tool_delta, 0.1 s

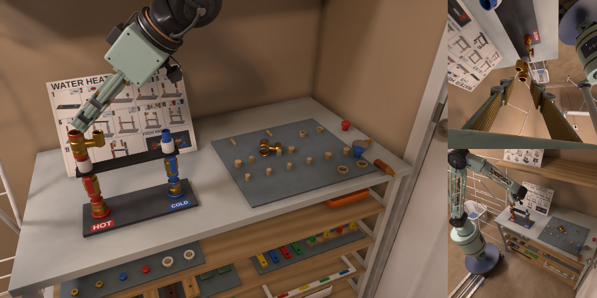R -301 311 621, -72 69 8, -11 0 -99, 48. Base. Camera 623, -2 55 83, 100 4 0

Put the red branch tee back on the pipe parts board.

R500501507499497500500 B500500500
